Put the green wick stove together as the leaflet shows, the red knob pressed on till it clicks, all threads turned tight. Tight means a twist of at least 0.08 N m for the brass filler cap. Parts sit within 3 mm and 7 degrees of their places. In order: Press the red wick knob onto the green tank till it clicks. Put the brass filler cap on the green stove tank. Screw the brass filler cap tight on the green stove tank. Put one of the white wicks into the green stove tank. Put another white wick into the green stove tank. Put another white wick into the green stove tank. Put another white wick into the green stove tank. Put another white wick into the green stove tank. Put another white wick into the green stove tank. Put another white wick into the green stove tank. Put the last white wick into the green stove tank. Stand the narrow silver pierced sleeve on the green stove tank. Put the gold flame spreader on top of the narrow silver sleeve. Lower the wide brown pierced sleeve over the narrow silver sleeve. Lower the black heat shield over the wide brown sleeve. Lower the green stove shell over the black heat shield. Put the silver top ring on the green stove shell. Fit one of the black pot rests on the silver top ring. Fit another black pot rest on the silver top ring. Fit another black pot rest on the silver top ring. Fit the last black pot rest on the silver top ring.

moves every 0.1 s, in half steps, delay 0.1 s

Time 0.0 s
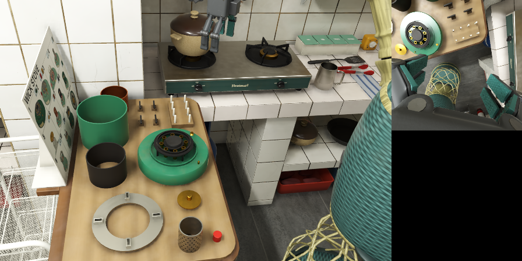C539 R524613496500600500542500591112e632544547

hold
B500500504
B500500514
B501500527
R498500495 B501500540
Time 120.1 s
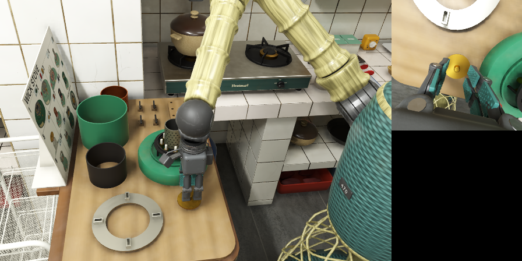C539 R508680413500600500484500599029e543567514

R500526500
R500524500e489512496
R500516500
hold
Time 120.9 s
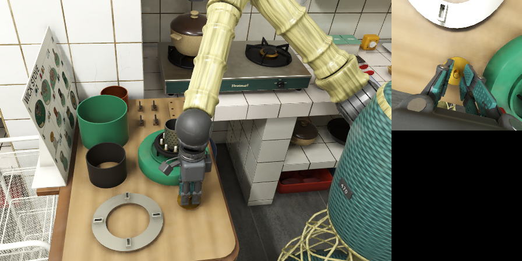C539 R507685413500600500484500599024e541570513

hold
hold
hold
hold
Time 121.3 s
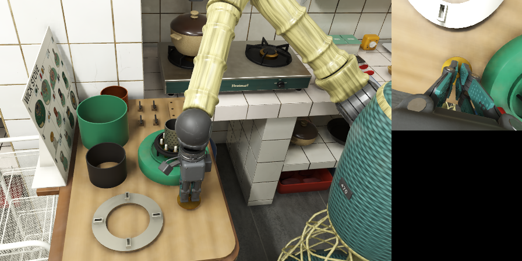C539 R507685413500600500484500599008e541570513

R501490498
R500474500
R499450504
R499424508e527480525
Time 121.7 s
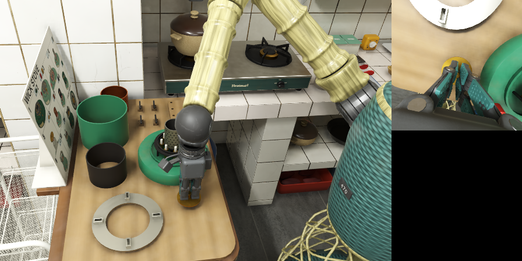C539 R507681413500600500484500599008e542568513

R495404519e535480539
R489394536e542480552
R480396552e545486562
R476404570e545494568
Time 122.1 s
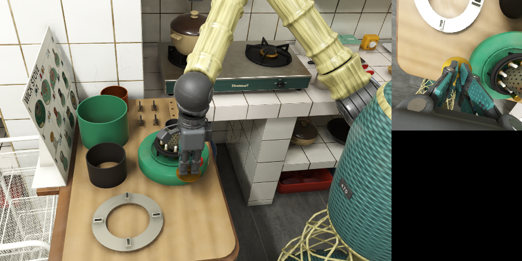C539 R506664417500600500484500599008e550564522

R472420586e546502573
R468434597e542512576
R467454601e537520573
R467476599e530526569
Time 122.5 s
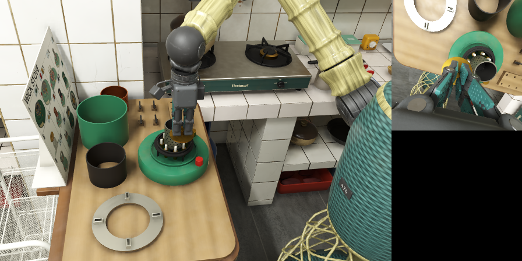C539 R500644438500600499484501599008e559565538

R474502580e519526552
R484524548e506520530
R493528519e498512510
R497516503e497504501
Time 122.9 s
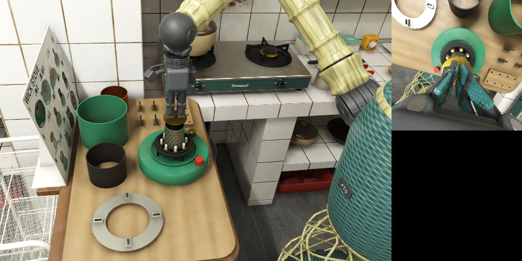C539 R495645452500600499484501599008e564570550

Re498502499
hold
hold
R500502500
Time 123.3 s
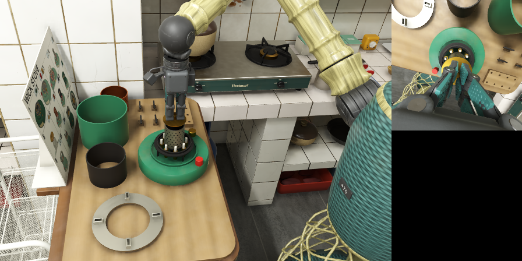C539 R495647453500600500484500599008e564571550

R502506501
R502510501
R500512500
R501510498
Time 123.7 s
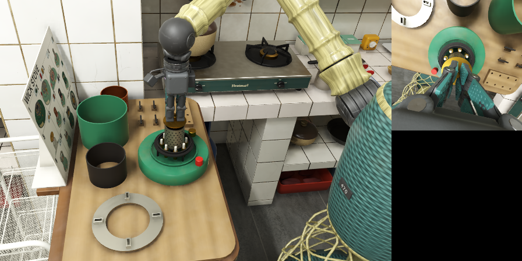C539 R495648453500600500484500599008e563571550

R501510498
R501510498
R500510500
R500508500
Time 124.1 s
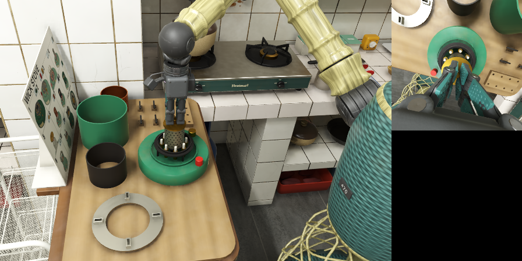C539 R495651453500600500484500599008e563571550

hold
hold
R500502500500500500540
R500500500500500500540
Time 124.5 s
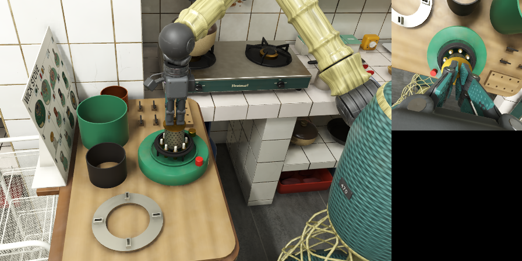C539 R495651453500600500484500599008e563571550

R499484502500500500540
R493468506500502500540
R475470527502510501540e507502511
R453482553502520501540e504512518
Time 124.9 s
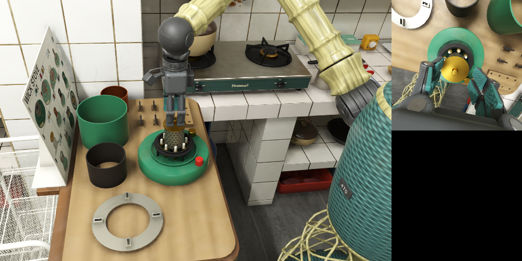C539 R494647454500600500486500599074e564571550

R433494575500530500522e505514521
R425500585500540500500e504514518
R421502586500546500500e500514513
R420506588502550501500e497512507
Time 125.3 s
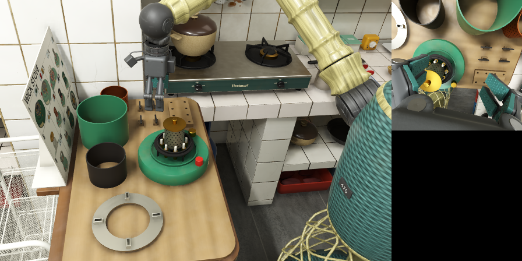C539 R480646471500600500511500599108e565574554

R420514590502552501500e492512504
R420516590502554501500e489512500
R420520588502556501500e484512496
R423524586501554503500e481512493
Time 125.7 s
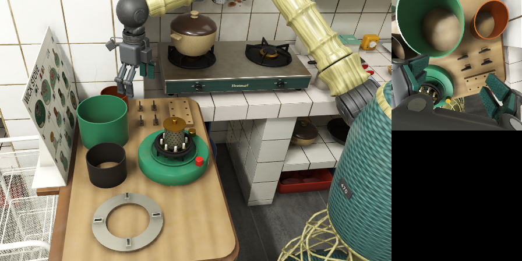C539 R462648490501600499548500588108e563577555

R423530586501550503500e476518491
R426536583502546501500e470522489
R435548572502538501500e467526490
R447558557501530503500e470528493
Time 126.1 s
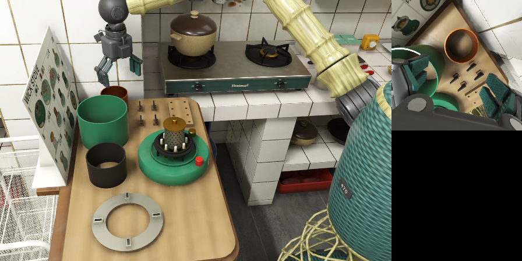C539 R446655509501600499576500565108e557581554

R468554533501518503500e480524497
R489544511501508503500e487514500
R498524499e496506500
Re497502501
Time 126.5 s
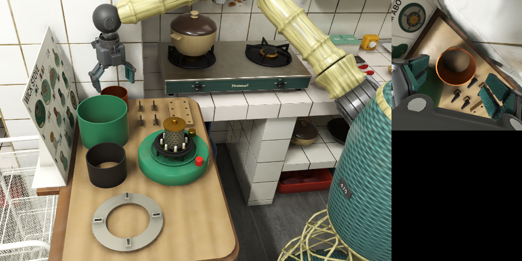C539 R441666515500600499583500555108e553586553

hold
hold
R499512497
R499524497
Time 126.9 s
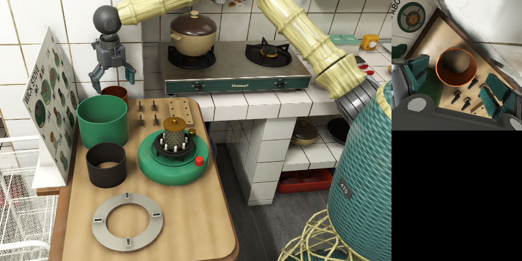C539 R440667515500600500583501555108e553586553

R499536497
R498540499
R500536500e490516503
R501528498e494516504
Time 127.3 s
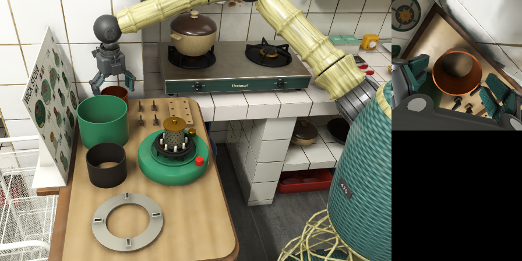C539 R440675515500600500583500556108e551588553

R501514498
hold
hold
hold
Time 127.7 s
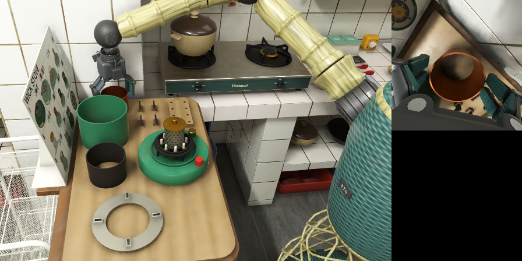C539 R440678515500600500583501556108e550590553

R500500500500500500460
R500500500500500500460
R503498499500502500460
R503498499500502500460
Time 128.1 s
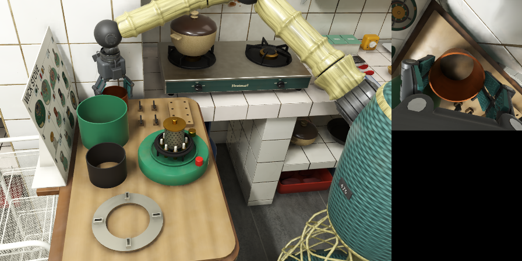C539 R440678515500600500583501556093e550590553

R501496498500500500490
R501480498500498500490
R501460498500500500490
R501430496e510478495
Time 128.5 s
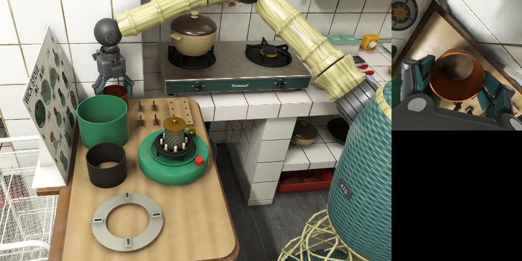C539 R440675515500600499583501555092e551589553

R505408493e515470493
R511390487e519462490
R516382480e522456487
R526382471e525454486
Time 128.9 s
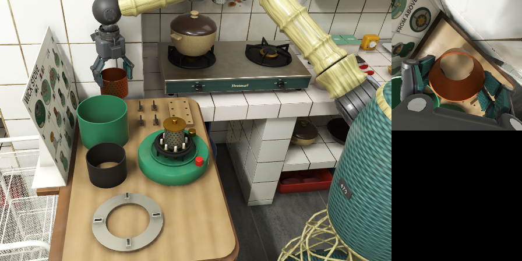C539 R441655513499600499584501555092e554583552

R534388459503500499500e528454487
R546398447
R556410436
R567430425e538458491
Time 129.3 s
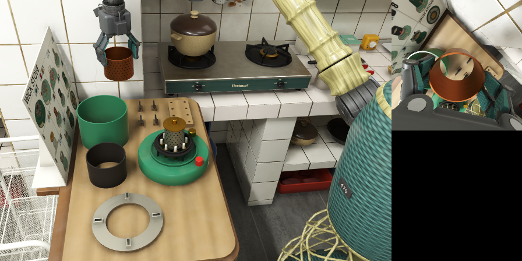C539 R450632504499600500584500555092e560573549

R573446418e536464494
R579466414e534466494
R581480409e533468493
R584496406e527472491
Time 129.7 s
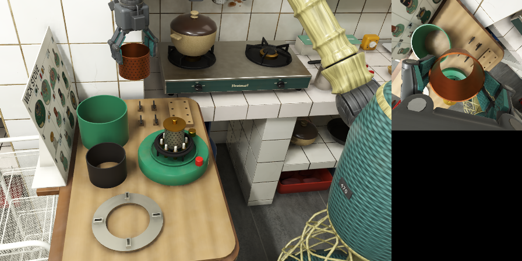C539 R466622486499600501584500555092e569564547

R584508406e523474489
R581520409e518476487
R580530410e514478484
R574538417e509482482
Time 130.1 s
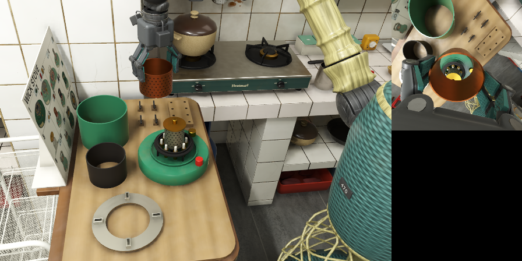C539 R483624467499600501584500555092e574558545

R565542428e503488482
R544542450
R525538473
R511524489
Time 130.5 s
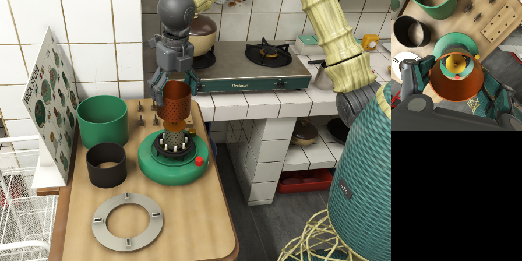C539 R495633453499600501584500555092e575554540

hold
hold
hold
R500514496
R498530493
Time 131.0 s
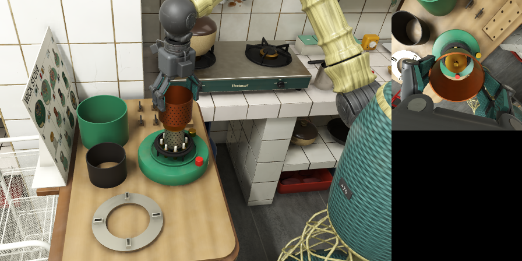C539 R496635453500600500584500555092e575554540

R500546496e482512502
R501556498
R502558501
R501550498
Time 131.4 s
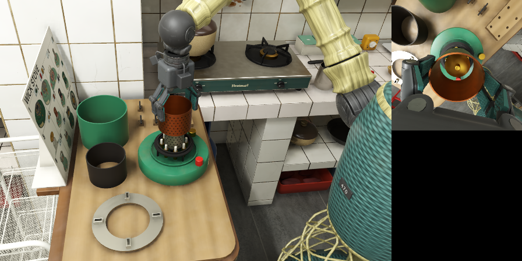C539 R495645452500600501584500555092e571556540

R501540496e486512503
R500528500e490512505
R501514503e496506505
R503504499e499502502
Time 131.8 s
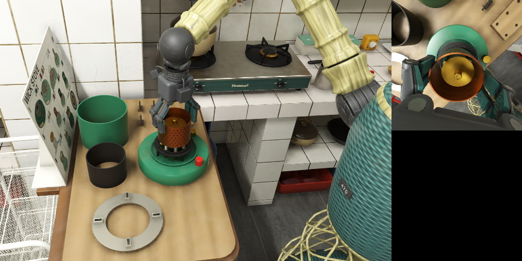C539 R495654452500600501584500555092e568558539

hold
hold
hold
R500504500
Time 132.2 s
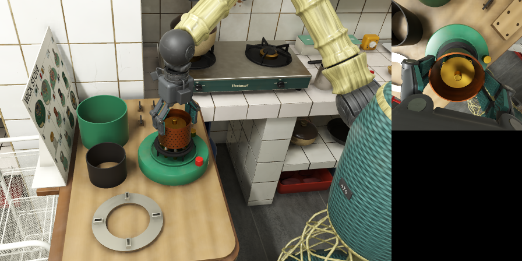C539 R495655452500600500584500555092e568559540

R500508500
R500510500
R500510500
R502510501
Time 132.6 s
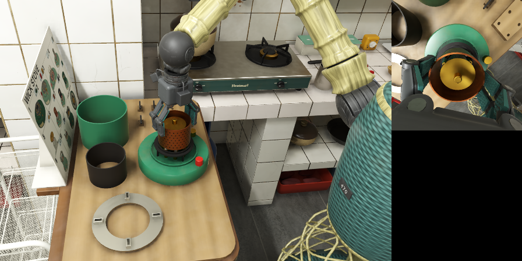C539 R495656452500600500584500555092e567559539

R501510498
R501510498
R500510500
hold
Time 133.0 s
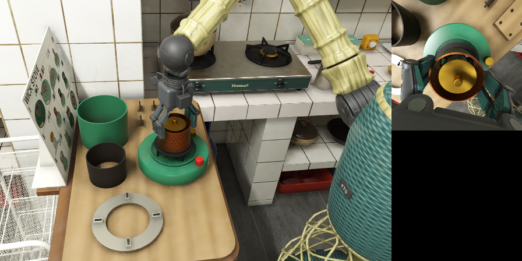C539 R495659452500600501584500555092e567559539

hold
R501500498500500500500
hold
R501500498500500500520
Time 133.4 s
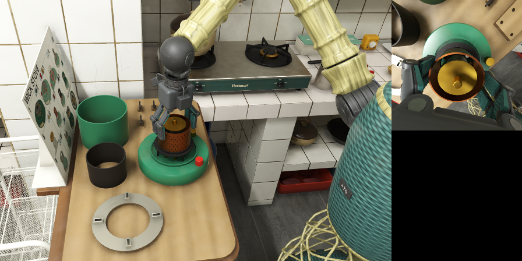C539 R495659452500600500584500555092e567559539

hold
R500494500
R500478500
R496462499
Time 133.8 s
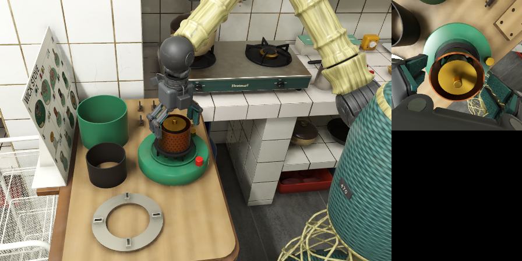C539 R495659452500600500584500555112e567559539

R478450490e499494491
R454448481e483498477
R419462470e460502453
R397480462e441508435
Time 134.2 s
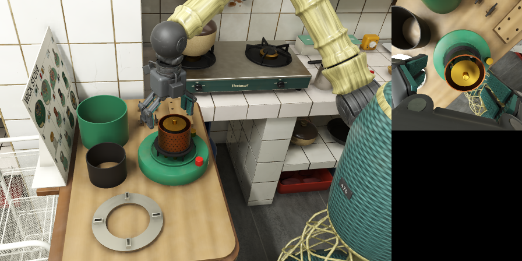C539 R488648449500600500584500555112e567558537

R388500458e429518428
R387516460e425528427
R391536461e426538430
R401554463e428546435
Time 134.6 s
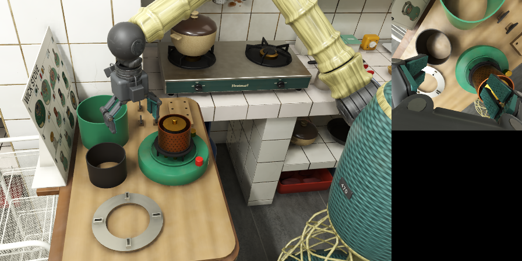C539 R464648441501600500583499555112e552562522

R423572471e438546449
R448582480e451542465
R473572492e468532482
R491552497e483520494
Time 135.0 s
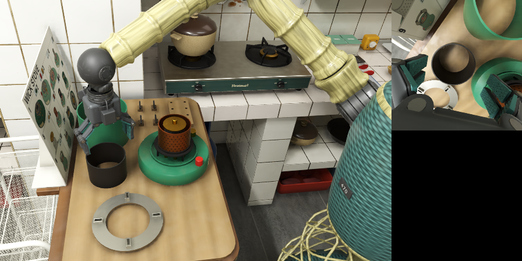C539 R449664436501600500584499555112e538571511

R501528498
hold
R500500500
hold
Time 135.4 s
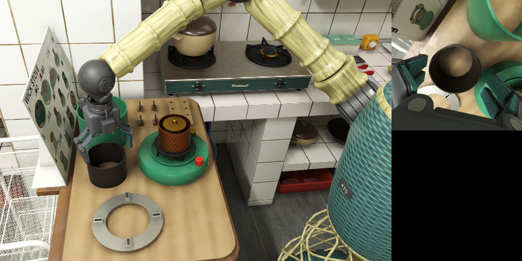C539 R449669436500600500583500555112e536574510

R500500500
hold
R501502498
R499506497
R497510497
R497510497
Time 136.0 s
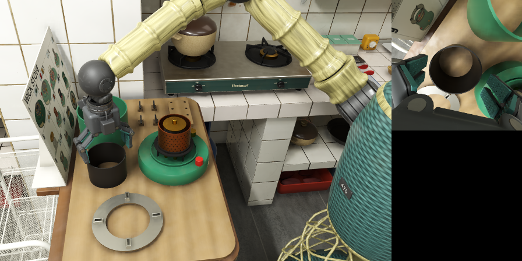C539 R449669435500600500583500555112e536574510

R499510497
R500510500
R500510500
R500510500
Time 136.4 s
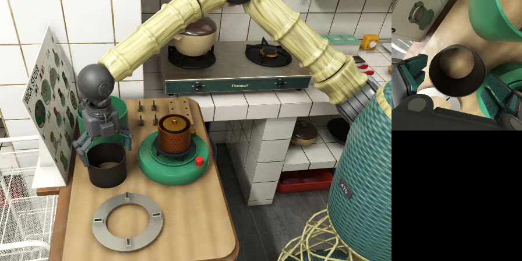C539 R448672435500600500583500555112e535575509

R501510498
R501510498
R500510500
R500510500
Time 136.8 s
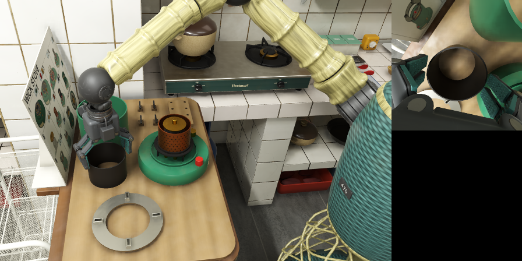C539 R448674435500600500583500555112e534576508

R500510500
R501510498
R501508498
hold
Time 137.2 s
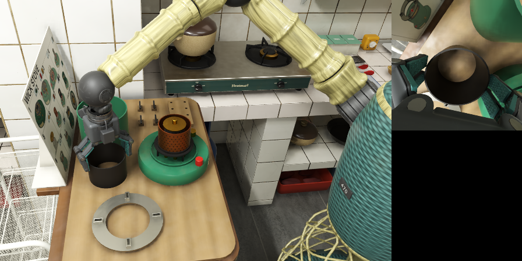C539 R448677435500600500584500555112e534577508

R502502501
hold
hold
R501498498500500500460
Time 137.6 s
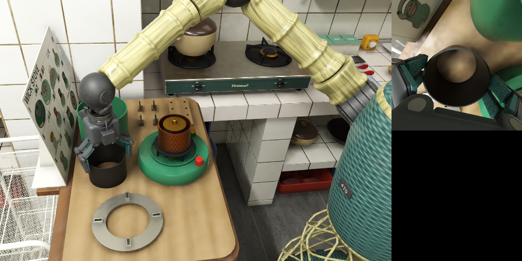C539 R448677435500600500583500555112e533577508

R501498498500500500460
R500498500500500500460
R500500500500500500490
R500492500500500500490e500504506
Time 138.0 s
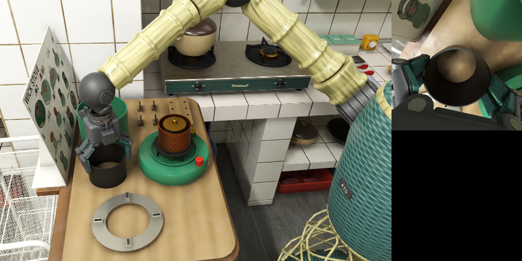C539 R448677435500600500583500555107e534577508

R500476500500500500490
R500454500
R504428500
R514408503e528466510
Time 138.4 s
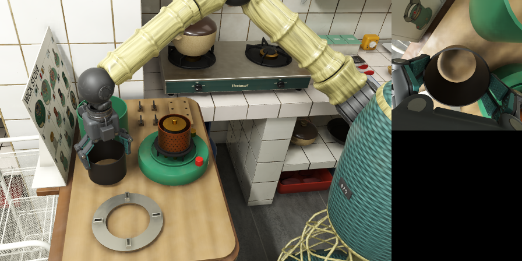C539 R448673435500600500583500555107e535576509

R524396509e537462520
R539392515e547456528
R555396518e555452536
R572408525e562454545
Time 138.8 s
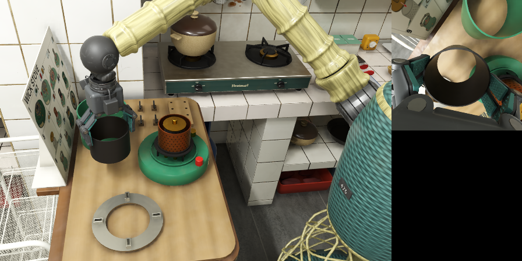C539 R453651437499600500583501555107e543567513

R586424532e569458556
R597442538e573464561
R603458538e574470566
R605476539e571480567
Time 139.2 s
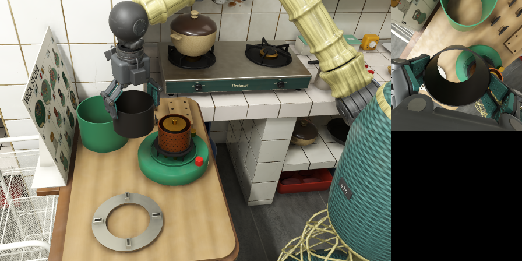C539 R471635444499600500583501555107e558557525

R601492538e565488565
R582508531e551498553
R552522520
R525524507
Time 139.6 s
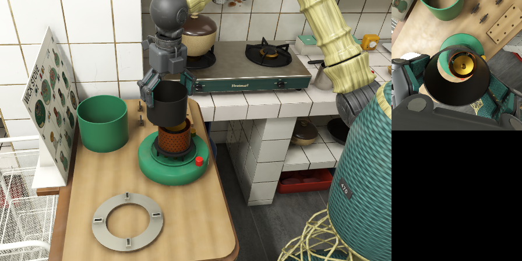C539 R492632451499600500584501555107e572555538

R508514501
hold
hold
hold
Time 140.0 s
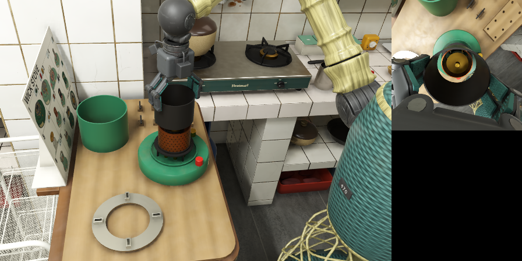C539 R495636452500600500584500555107e574555540

R503516499
R504534500
R504546500e485512505
R502550501
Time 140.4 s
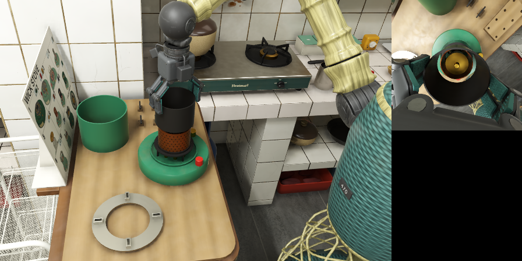C539 R495639452500600500584500555107e573555540

R500552500
R501550498
R503542499e485512501
R500532500
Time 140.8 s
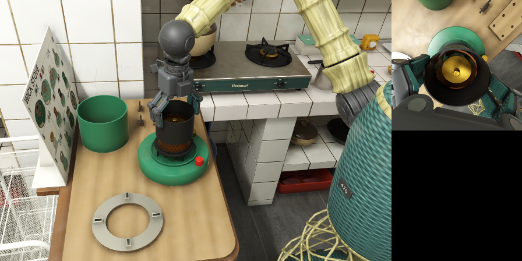C539 R495651452500600500584500555107e570558540

R500518500
hold
hold
hold
